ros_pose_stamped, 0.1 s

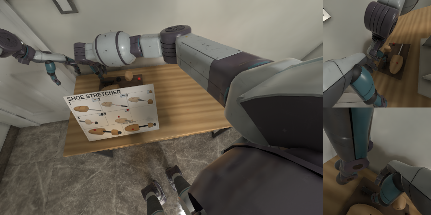R 834 14 103, -12 4 -99, 91 -39 -12, 31, tips 22 32 154, 30 84 154, 6 84 155. L 804 176 211, -12 11 -99, -44 89 15, 97, tips 22 1 153, 30 -116 155, 6 -117 154. Base. Camera 128 -33 749, 39 -23 -89, -51 -86 0
right_pose: {position: {x: 0.8337, y: 0.0141, z: 0.1028}, orientation: {x: -0.833, y: -0.549, z: 0.039, w: 0.047}}
right_gripper: {position: 0.0314}
right_thumb: {thumb_x: 0.0216, thumb_y: 0.0319, thumb_z: 0.1536}
right_index: {index_x: 0.0297, index_y: 0.0836, index_z: 0.1545}
right_middle: {middle_x: 0.0057, middle_y: 0.0837, middle_z: 0.1547}
left_pose: {position: {x: 0.8037, y: 0.1762, z: 0.2109}, orientation: {x: 0.228, y: -0.970, z: -0.066, w: 0.048}}
left_gripper: {position: 0.0972}
left_thumb: {thumb_x: 0.0217, thumb_y: 0.0008, thumb_z: 0.1532}
left_index: {index_x: 0.0297, index_y: -0.1165, index_z: 0.1549}
left_middle: {middle_x: 0.0059, middle_y: -0.1171, middle_z: 0.1544}
base: {forward: 0.0000, left: 0.0000, turn_left: 0.000}

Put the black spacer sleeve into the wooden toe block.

right_pose: {position: {x: 0.8341, y: 0.0132, z: 0.0822}, orientation: {x: -0.836, y: -0.545, z: 0.037, w: 0.044}}
right_gripper: {position: 0.0313}
right_thumb: {thumb_x: 0.0213, thumb_y: 0.0315, thumb_z: 0.1532}
right_index: {index_x: 0.0297, index_y: 0.0832, index_z: 0.1546}
right_middle: {middle_x: 0.0055, middle_y: 0.0840, middle_z: 0.1547}
left_pose: {position: {x: 0.8038, y: 0.1765, z: 0.2117}, orientation: {x: 0.228, y: -0.970, z: -0.066, w: 0.048}}
left_middle: {middle_x: 0.0059, middle_y: -0.1169, middle_z: 0.1544}
